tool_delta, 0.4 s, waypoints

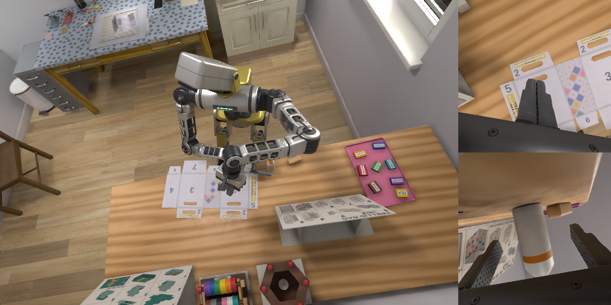R 24 1132 471, 93 30 -20, 21 0 98, 90. L -150 952 288, -19 93 -33, -82 4 57, 0. Base. Camera 1178, -14 89 44, 99 16 0

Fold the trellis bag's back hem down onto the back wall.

R484489427496514483520 L501489597498487557500 B500500500
